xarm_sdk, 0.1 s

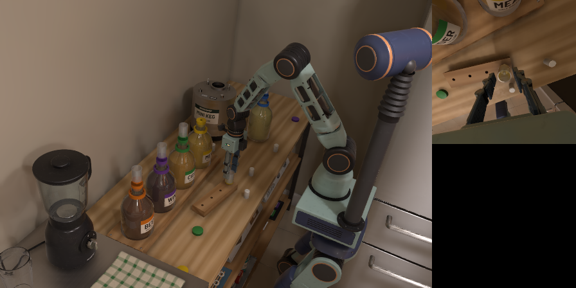R 432 -46 100, -1 0 -100, -12 -99 0, 47. Base. Camera -106 1317 1219, 34 -75 -56, -88 -47 9
arm.set_servo_cartesian([431.5, -46.3, 99.6, -179.8, 0.7, -6.9])
arm.set_gripper_position(288)
base.move(0.0, 0.0, 0.0)

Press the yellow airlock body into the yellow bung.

arm.set_servo_cartesian([431.5, -46.5, 94.5, -179.7, 0.2, -6.8])
base.move(-0.2, 0.1, 0.0)
